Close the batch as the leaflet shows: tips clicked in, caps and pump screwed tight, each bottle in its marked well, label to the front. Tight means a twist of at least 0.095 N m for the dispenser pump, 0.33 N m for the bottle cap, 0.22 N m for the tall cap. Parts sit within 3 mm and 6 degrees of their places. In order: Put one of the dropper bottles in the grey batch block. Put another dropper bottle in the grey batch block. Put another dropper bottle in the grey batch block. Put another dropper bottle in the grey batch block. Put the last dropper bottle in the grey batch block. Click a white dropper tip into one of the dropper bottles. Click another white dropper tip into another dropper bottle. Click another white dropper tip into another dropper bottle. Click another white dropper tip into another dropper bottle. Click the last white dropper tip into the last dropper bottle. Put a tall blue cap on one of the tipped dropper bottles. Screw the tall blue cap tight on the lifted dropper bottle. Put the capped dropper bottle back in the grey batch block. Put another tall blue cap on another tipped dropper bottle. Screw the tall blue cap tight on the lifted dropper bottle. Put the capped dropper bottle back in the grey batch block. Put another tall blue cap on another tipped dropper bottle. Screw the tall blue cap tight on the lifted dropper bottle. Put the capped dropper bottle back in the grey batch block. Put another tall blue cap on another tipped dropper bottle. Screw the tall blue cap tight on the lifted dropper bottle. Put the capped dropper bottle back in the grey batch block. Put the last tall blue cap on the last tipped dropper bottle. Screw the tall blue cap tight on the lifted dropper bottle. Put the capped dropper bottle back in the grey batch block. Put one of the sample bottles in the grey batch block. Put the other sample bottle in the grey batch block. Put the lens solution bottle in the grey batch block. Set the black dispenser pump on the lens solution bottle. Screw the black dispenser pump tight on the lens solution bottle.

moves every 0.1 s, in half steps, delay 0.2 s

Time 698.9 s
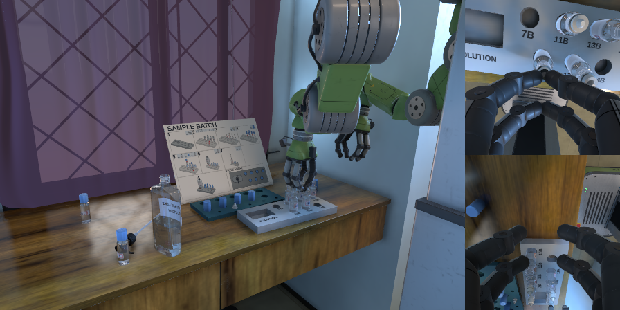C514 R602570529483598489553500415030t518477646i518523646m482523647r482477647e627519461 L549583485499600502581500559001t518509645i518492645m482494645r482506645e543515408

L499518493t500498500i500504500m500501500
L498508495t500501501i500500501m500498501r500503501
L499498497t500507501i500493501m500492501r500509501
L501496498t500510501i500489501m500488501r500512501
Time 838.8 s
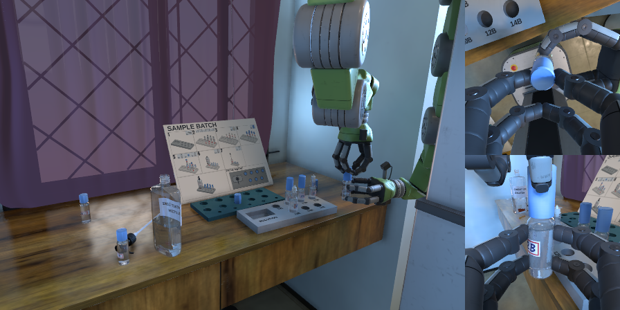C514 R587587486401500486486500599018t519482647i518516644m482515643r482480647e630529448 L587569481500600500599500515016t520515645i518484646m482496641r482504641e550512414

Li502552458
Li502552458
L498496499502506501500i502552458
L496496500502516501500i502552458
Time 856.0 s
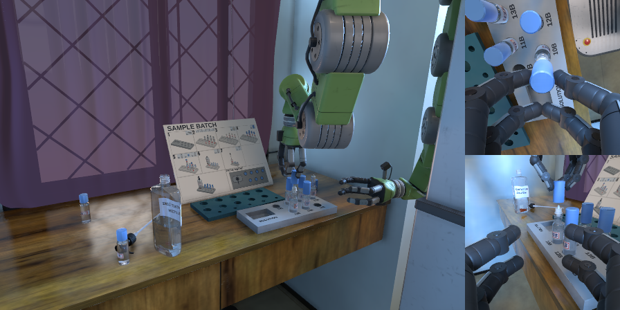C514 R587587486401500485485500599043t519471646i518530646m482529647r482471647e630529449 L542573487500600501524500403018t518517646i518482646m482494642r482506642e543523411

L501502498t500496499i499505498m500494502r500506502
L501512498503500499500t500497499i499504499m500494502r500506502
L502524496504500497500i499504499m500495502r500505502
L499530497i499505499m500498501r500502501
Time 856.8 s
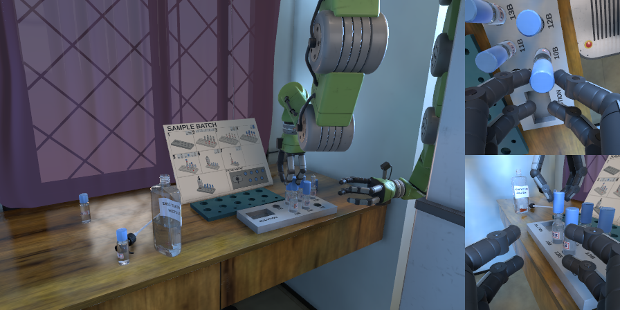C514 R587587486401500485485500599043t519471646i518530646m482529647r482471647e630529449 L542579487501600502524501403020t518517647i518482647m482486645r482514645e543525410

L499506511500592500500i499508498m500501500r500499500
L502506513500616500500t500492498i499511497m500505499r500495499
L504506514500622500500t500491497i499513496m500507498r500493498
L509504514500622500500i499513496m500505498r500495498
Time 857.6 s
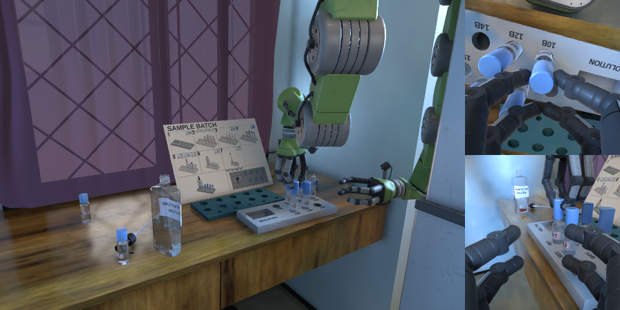C514 R587587486401500485485500599043t519471646i518530646m482529647r482471647e630529449 L544582492503600499419502442018t519516646i518482646m482493643r482507643e543523416

L506474497i499504499m500496501r500504501
L507458495502498501500t500497499i499504499m500497501r500503501
L518450492502480501500i499505498
L547452480500456500500t500495499i499507498m500501500r500499500
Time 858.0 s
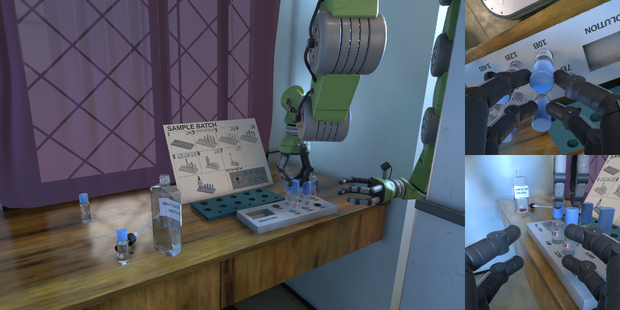C514 R587587486401500485485500599043t519471646i518530646m482529647r482471647e630529449 L546580493502600498400502492020t519517647i518482647m482488645r482512645e543521417

L577458471498434499500t500494498i499508497m500503499r500497499
L598468471498422499500i499509498
L604474479500420500500i499507498m500501500r500499500
L600482492500434500500t500496499i499506499m500499501r500501501
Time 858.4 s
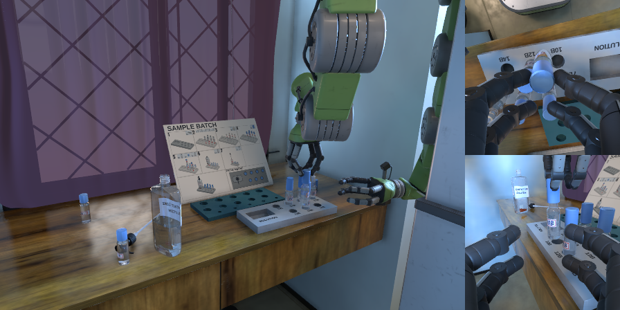C514 R587587486401500485485500599043t519471646i518530646m482529647r482471647e630529449 L555571489502600499407502464020t519517647i518482647m482487645r482513645e545520414

L588492502499450497500t500497499i498505498m500497501r500503501
L571498507499472497500i498505499
L554498506t500498499i499504498m500497500r500503500
L529498502i499504499
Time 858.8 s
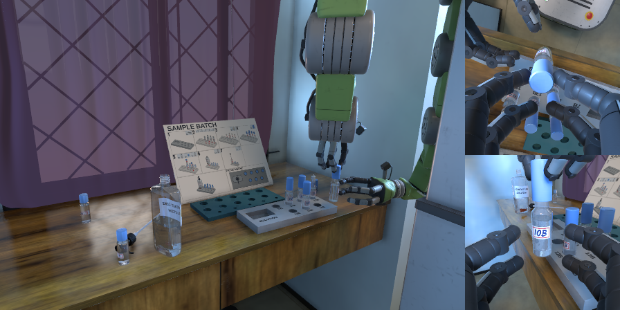C514 R588587486401500485485500599043t519471646i518530646m482529647r482471647e630529449 L576567488502600500434501425020t519517647i518481647m482487645r482512645e549521416

Li499504499
Lt500495498i499507498m500502499r500498499
Lt500491497i499512496m500508498r500492498
Lt500490497i499515495m500510497r500490497
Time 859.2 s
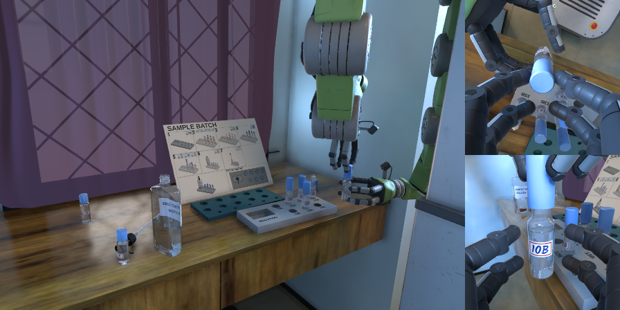C514 R588587486401500485485500599043t519471646i518530646m482529647r482471647e630529449 L583567489502600500437502422020t519518647i518481647m482485645r482515645e551520419

Lt500490497i499515495m500509497r500491497
Lt500492497i499513495m500503499r500497499
Lt500494498i499509497m500498501r500502501
Lt500495499i499507498m500496502r500504502
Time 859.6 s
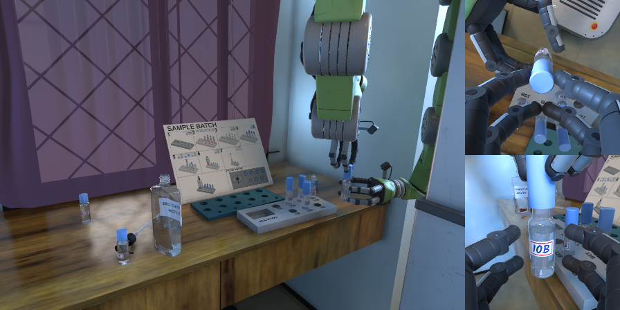C514 R587587486401500485485500599043t519471646i518530646m482529647r482471647e630529449 L583567489502600500437502422018t519517647i518482647m482493643r482507643e551520419

Lt500496499i499506498m500495502r500505502
Lt500496499i499505499m500495502r500505502
Lt500496499i499504499m500496501r500504501
Lt500497499i499503499m500497501r500503501
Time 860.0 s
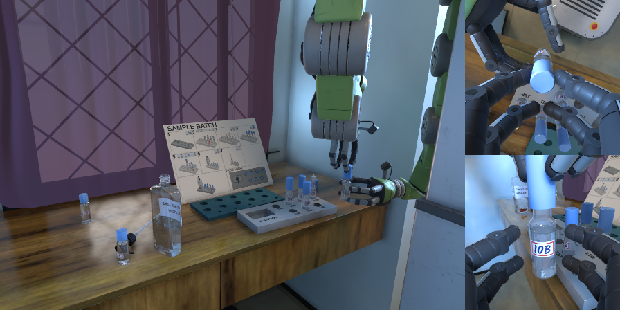C514 R588587486401500485485500599043t519471646i518530646m482529647r482471647e630529449 L583567489502600500437502422019t519517647i518482647m482490645r482510645e551520419

L497498496i499504499m500497501r500503501
L496498495i499503499
Li499503499
Li499503499r500501500
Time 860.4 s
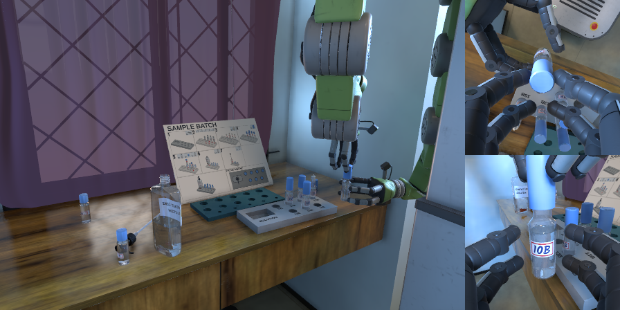C514 R588587486401500485485500599043t519471646i518530646m482529647r482471647e630529449 L583567489502600500437502422020t519517647i518481647m482486646r482514646e551520419

Lt500498499i499503499m500499500
hold
hold
Li499503499
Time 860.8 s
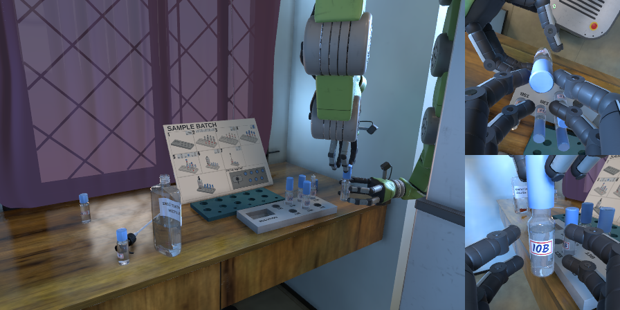C514 R587587486401500485485500599043t519471646i518530646m482529647r482471647e630529449 L582567488502600500437502422020t519517647i518481647m482485646r482515646e551520419

Rt500505500i500495500m500495500r500505500 Lt500494498i499509497m500505498r500495498
Rt500511500i500489500m500489500r500511500 Lt500489496i499517494m500513495r500488495
Rt500512500i500488500m500488500r500512500 Lt500483493i499524490m500520491r500480491
Rt500511500i500488500m500488500r500512500 Lt500483492i499524489m500517492
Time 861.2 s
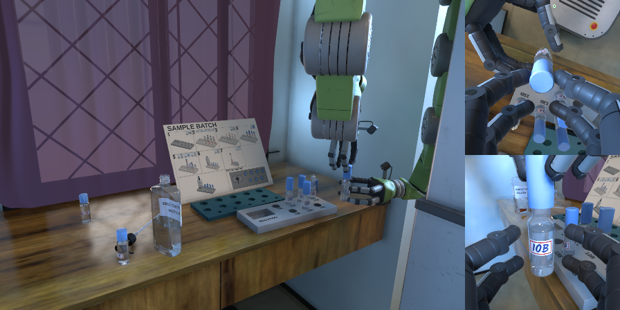C514 R588587486401500485485500599041t519472646i518529646m482528647r482472647e630529449 L582567488502600500437502422020t519517647i518481647m482485646r482515646e551520419

Rt500502499i500497499m500497499r500503499 Lt500482492i499525489m500512494r500488494
Rt500507496i500490495m500489495r500510495 Li499525489
Rt500513493i500481491m500480490r500519491 Li499525489
Rt500515494i500479491m500478490r500522491 Li499525489
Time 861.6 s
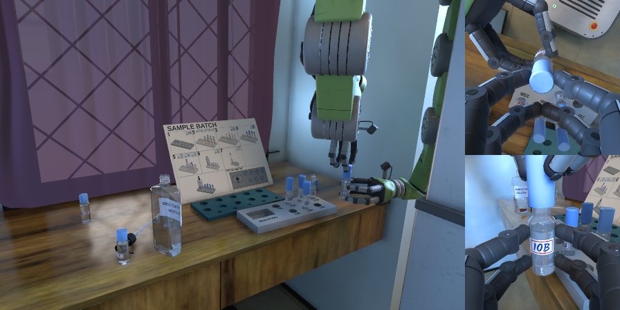C514 R588587486401500485485500599023t519481647i518520647m482520648r482481648e630529449 L582567488502600500437502422017t519516646i518483647m482494642r482506642e551520419

hold
hold
L503498499500524500500
L507498504500566500500
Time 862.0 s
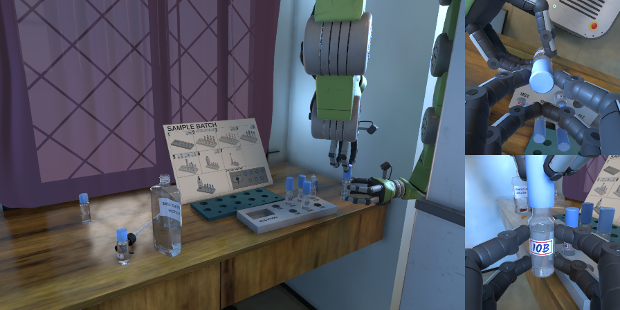C514 R587587486401500485485500599021t519482646i518519645m482518646r482481646e630529449 L582567488502600500437502422017t519516646i518483647m482494642r482506642e551520419

L512500507500598500500
L515500506500610500500
L515498501500612500500
L515500497500612500500
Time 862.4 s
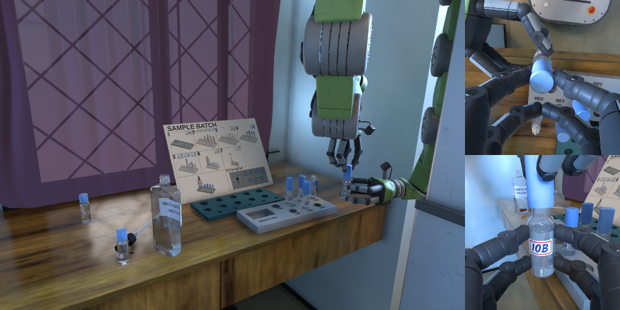C514 R587587486401500485485500599021t519481646i518518645m482518645r482481646e630529449 L584567489502600499412502453017t519516646i518483647m482494642r482506642e552519421

L515500492500612500500
L515498490500612500500
L513498489500612500500
Rt500515494i500482493m500480492r500521491 L512500486500612500500
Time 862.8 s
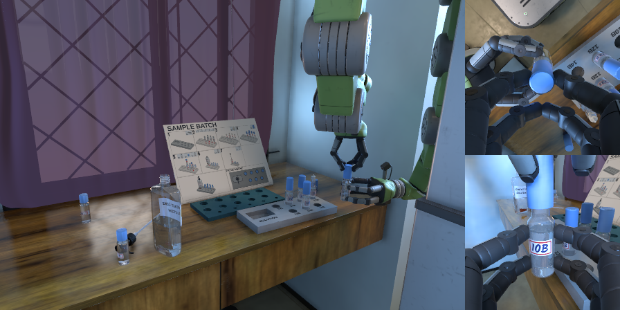C514 R588587486401500485485500599021t519481646i518518645m482518645r482481646e630529449 L587567490501600498405502532017t519516646i518483647m482494642r482506642e553517422

L509500482500612500500
L506500480500612500500
L501500480500612500500
L499498481500612500500
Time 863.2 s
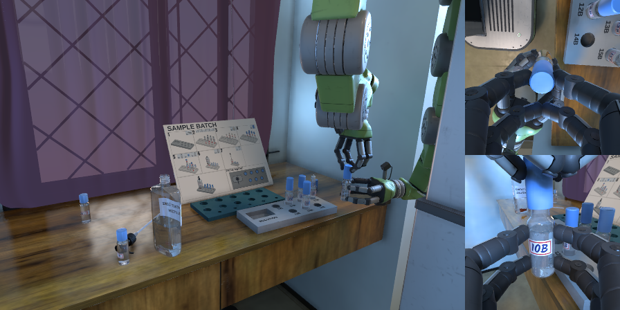C514 R588587486401500485485500599021t519481646i518518645m482518645r482481646e630529449 L590567487499600497458502591017t519516646i518483647m482494642r482506642e554514421

L494500481500612500500e492486482
Re503496506 L492500482500612500500e488484480
L491500484500612500500
L487500486500612500500
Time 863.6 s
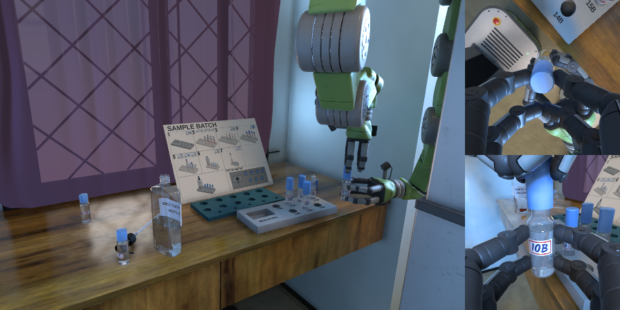C514 R587587486401500485485500599021t519481646i518518645m482518645r482481646e630529449 L590568484497600499537502593017t519516646i518483647m482494642r482506642e553512418

L484498487500612500500
L482500491500612500500
L482500495500612500500
L482500499500612500500
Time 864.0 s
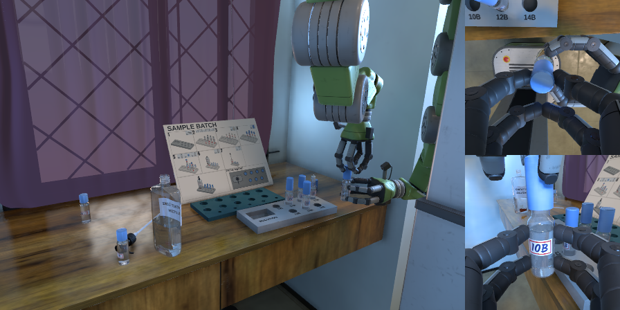C514 R587587486401500485485500599021t519481646i518518645m482518645r482481646e630529449 L587568481498600501593502537017t519516646i518483647m482494642r482506642e551510414

L482500504500612500500
L484500505500612500500
L488500505500588500500
L494500503502544501500
